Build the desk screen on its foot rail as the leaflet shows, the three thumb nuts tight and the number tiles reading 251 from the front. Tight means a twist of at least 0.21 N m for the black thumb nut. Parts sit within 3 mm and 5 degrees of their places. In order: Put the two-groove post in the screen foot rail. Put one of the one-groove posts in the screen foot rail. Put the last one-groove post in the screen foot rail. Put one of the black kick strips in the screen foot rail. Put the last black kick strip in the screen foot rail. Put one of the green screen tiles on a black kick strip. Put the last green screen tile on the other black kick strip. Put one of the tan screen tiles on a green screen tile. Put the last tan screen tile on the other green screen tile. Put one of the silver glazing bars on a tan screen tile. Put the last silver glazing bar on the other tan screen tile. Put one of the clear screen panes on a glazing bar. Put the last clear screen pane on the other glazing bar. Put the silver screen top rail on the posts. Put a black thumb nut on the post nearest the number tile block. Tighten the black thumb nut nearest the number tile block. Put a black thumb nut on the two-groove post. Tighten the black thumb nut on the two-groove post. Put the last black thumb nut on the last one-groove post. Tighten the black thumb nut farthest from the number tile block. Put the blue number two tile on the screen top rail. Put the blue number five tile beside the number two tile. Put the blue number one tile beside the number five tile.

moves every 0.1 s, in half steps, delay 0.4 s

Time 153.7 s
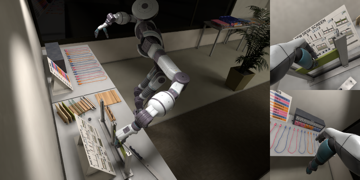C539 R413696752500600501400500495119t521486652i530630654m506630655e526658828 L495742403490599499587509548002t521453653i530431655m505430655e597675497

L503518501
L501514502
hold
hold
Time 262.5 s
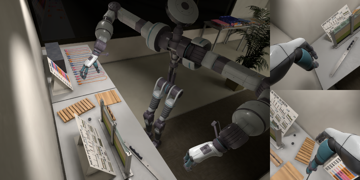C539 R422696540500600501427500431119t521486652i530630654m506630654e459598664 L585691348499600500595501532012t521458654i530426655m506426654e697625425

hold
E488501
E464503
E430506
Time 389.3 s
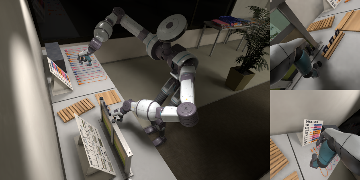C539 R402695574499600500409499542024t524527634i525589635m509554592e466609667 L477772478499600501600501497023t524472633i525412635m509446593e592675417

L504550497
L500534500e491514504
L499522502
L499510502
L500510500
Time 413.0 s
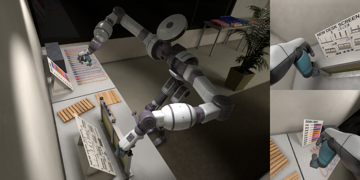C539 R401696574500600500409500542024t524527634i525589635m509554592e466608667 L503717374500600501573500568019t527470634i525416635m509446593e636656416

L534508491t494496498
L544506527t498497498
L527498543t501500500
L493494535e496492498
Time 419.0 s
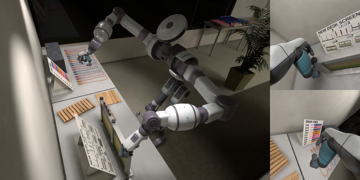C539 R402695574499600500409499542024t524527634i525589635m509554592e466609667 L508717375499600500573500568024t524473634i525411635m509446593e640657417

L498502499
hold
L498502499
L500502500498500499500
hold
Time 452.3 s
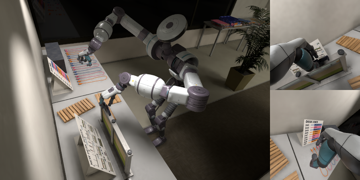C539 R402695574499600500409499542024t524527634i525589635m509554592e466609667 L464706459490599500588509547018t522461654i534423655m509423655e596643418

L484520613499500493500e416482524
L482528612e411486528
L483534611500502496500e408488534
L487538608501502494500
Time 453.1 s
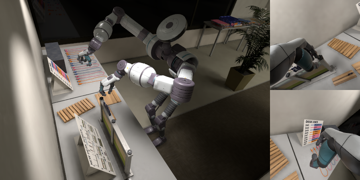C539 R402695574500600500409499542024t524527634i525589635m509554592e466609667 L460704493495600500589505546018t522461654i534423655m509423655e570634427

L493608544e443556523
L495608540501500498500e448560523
L496610538e452564523
L494610537e454566524
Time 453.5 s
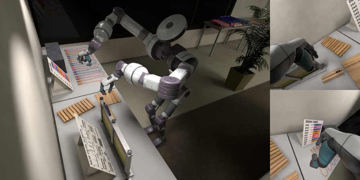C539 R402695575500600500409499542024t524527634i525589635m509554592e466609667 L458720508497600500589503546018t522461654i534423655m509423655e555641433

L492608537500500500500e454566528
L494606537e455566531
L495576527
L498548517
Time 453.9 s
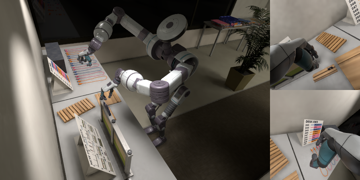C539 R402695574499600500409499542024t524527634i525589635m509554592e466609667 L456742516498600501589502547018t522461654i534423655m509423655e545653438

L499520506
L501510503
L500504500500500500500
L500502500
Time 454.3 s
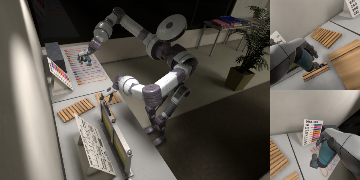C539 R401695574500600500409499542024t524527634i525589635m509554592e466609667 L455758522499600500589501546018t522461654i534423655m509423655e538663443

hold
hold
hold
L503518499
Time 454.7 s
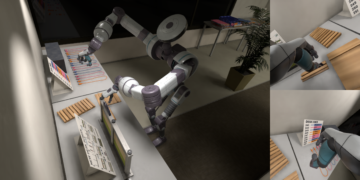C539 R402695574499600500409499542024t524527634i525589635m509554592e466609667 L455760522499600500589501546018t522461654i534423655m509423655e538665443

L505538498501500498500e498520504
L505550498e495524506
L503544499
L502534501
L500522500
hold
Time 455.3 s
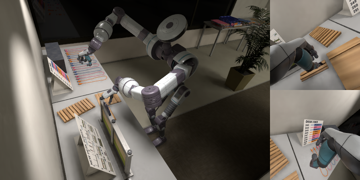C539 R402695575499600500409499542024t524527634i525589635m509554592e466609667 L456763522499600500589501546018t522461654i534423655m509423655e538667443

L500504500
hold
hold
hold
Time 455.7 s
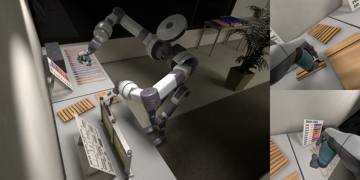C539 R402695574499600500409499542024t524527634i525589635m509554592e466609667 L456771522499600501589500546018t522461654i534423655m509423655e537671444

Lt500495500i500503500m500504500
Lt500493500i500505500m500506500
Li500505500
Lt500494500i500505500m500506500
Lt500495500i500505500m500506500
Lt500494500i500505500m500506500
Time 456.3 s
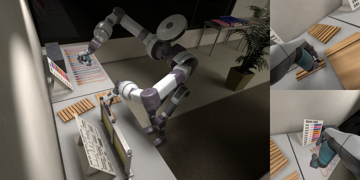C539 R402695574499600500409499542024t524527634i525589635m509554592e466609667 L456771522499600501589500546014t522459654i534425655m509425655e537671444

Lt500499499m500501499
Lt500493497i499502499m499503498
Lt501487496i498504498m499506497
Lt501483494i498506497m499508496
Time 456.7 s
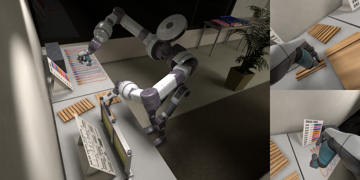C539 R402695574499600500409499542024t524527634i525589635m509554592e466609667 L456771522499600501589500546002t522453654i534431655m509432655e537671444

hold
hold
L500494500
L500488500
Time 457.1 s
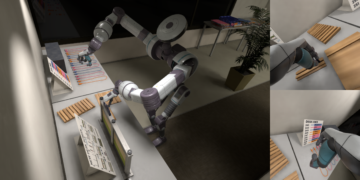C539 R402695574499600500409499542024t524527634i525589635m509554592e466609667 L456771522499600501589500546000t522452654i533431655m509432655e537671444

L500480500
L501472498e501478498
L502444492e509458491
L502414483e521442481
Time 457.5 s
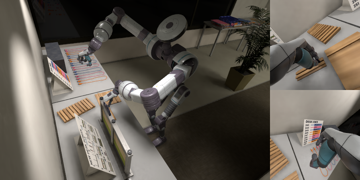C539 R402695574499600500409499542024t524527634i525589635m509554592e466609667 L456770522499600501589500546000t521451653i533431654m509432655e537671444

L502394474e530432477
L503396468e536434474
L502396465498500499500e537434476
L502398465e538436479
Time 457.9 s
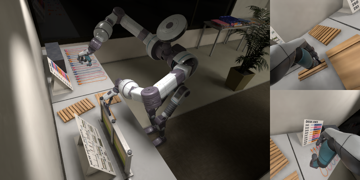C539 R401695574500600500409500542024t524527634i525589635m509554592e466609667 L456762521499600501589501546000t521451653i533431654m509433655e539663442

L503396468e543436477
L504396466500500500500e543440482
L502398461e547446479
L503402454e550450481
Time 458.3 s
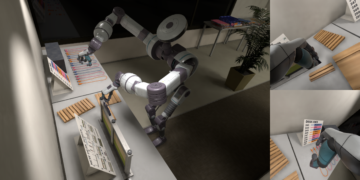C539 R402695574500600500409499542024t524527634i525589635m509554592e466609667 L457741515499600500589501546000t521451653i533431654m509433655e547650437

L504406444e558452478
L505414433e565462475
L505424424499500502500e567474474
L504424419e569478475
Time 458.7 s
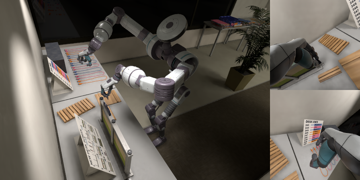C539 R402695575500600500409500542024t524527634i525589635m509554592e466609667 L458720507498600500589501546000t521451653i533431654m509433655e556639432

L507434413e568484477
L507444409e568492477
L507452404497500501500e568496477
L507462404e562500480
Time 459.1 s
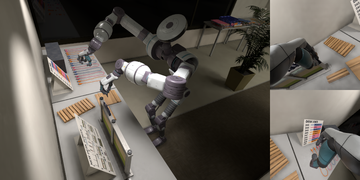C539 R402695574499600500409499542024t524527634i525589635m509554592e466609667 L459703494497600500589502546000t521451653i533431654m509433655e570633427

L504478430499500502500
L503500463
L501510489
L498510499
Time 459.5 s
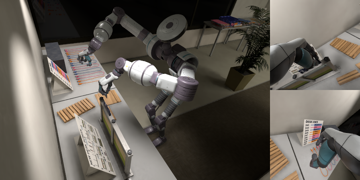C539 R402695575500600500409499542024t524527634i525589635m509554592e466609667 L460692475497600499589503546000t521451653i533431654m509433655e583632423

hold
hold
hold
L499522502
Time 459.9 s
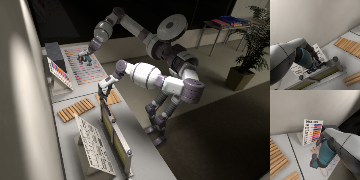C539 R402695574499600500409499542024t524527634i525589635m509554592e466609667 L461691468496600499589504546000t521451653i533431654m509433655e586633422

L495542504502500501500
L496548503
L496532500
L495516497
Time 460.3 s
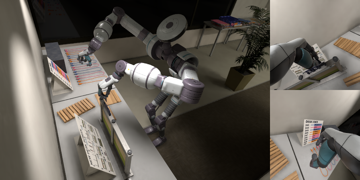C539 R402695574499600500409499542024t524527634i525589635m509554592e466609667 L461692468496600499589504546000t521451653i533431654m509433655e586634422

L491506495
L493510496e495500502
L498518499t501486495e497500501
L500516500
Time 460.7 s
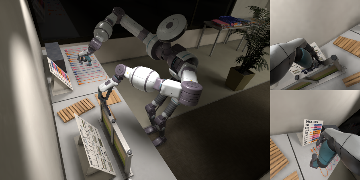C539 R401695574500600500409499542024t524527634i525589635m509554592e466609667 L460700468496600500589503546000t521451653i533431654m509433655e585637421

hold
hold
hold
hold
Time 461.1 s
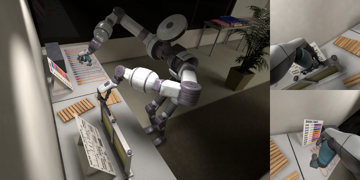C539 R402695574499600500409499542024t524527634i525589635m509554592e466609667 L459701468496600500589504546000t521451653i533432654m509433655e584637421

L499500502
L499484502
L504462502501502498500
L508446502501502498500
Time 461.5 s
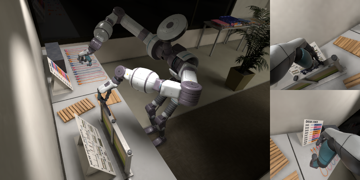C539 R402695574499600500409499542024t524527634i525589635m509554592e466609667 L459701468495600500589504546000t521451653i533432654m509432655e584637421

L510458503
hold
hold
hold
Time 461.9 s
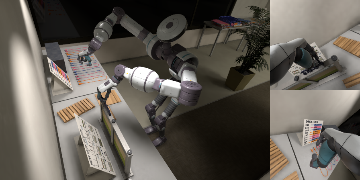C539 R401695574500600500409500542024t524527634i525589635m509554592e466609667 L459696468496600500589503545000t521451653i533431654m509432655e585635421

hold
hold
L501514498508502497500e503504499
L499530497514504494500e507512495
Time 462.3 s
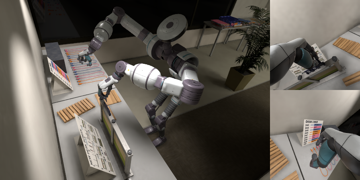C539 R402695574499600500409499542024t524527634i525589635m509554592e466609667 L460693468497600500589503545000t521451653i533431654m509432655e586635422

L498538495512504495500
L497530496
L495518497
L491508495
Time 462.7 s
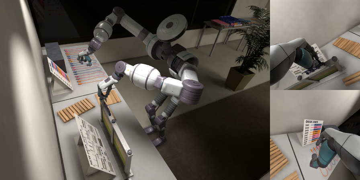C539 R402695575499600500409499542024t524527634i525589635m509554592e466609667 L460694468498600503589500545000t521451653i533431654m509432655e586636421

L492510498
L498518499
L502516501
hold
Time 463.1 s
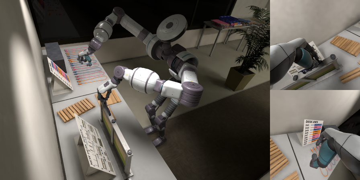C539 R402695574499600500409499542024t524527634i525589635m509554592e466609667 L460700468500600507590497543000t521451653i533431654m509432655e585638421

hold
hold
L500494500
L500480500
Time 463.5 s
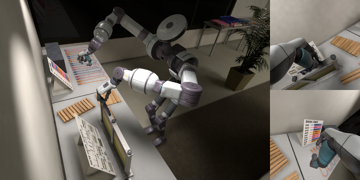C539 R402695574499600500409499542024t524527634i525589635m509554592e466609667 L459701467499600507590498543000t521451653i533431654m509432655e585639421

L505458503e508480502
L512444506e512470504
L511456506
L505482503
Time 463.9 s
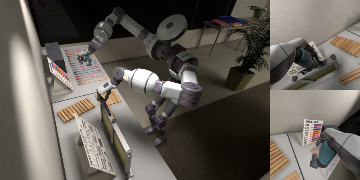C539 R402695574500600500409499542024t524527634i525589635m509554592e466609667 L459700468499600507590497543000t521451653i533431654m509432655e585638421

hold
hold
hold
hold
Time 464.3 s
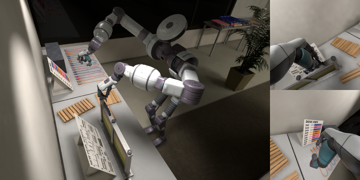C539 R402695575499600500409499542024t524527634i525589635m509554592e466609667 L461692468499600507590498543000t521451653i533431654m509432655e587634421

L502498501
hold
L500498500
hold
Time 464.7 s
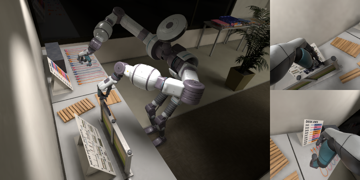C539 R401695574500600500409499542024t524527634i525589635m509554592e466609667 L460692468500600507590497543000t521451653i533431654m509432655e587634421

hold
hold
L500518500499502497500
L499536502499504493500
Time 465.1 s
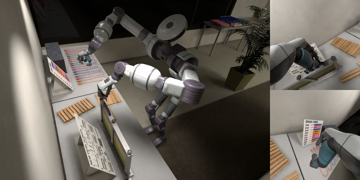C539 R402695574499600500409499542024t524527634i525589635m509554592e466609667 L461692468500600507590497543000t521451653i533431654m509432655e587634421

L499540502499504493500t501487496i499507497m499508496
L497530501
L495516497
L491508495
L493510496
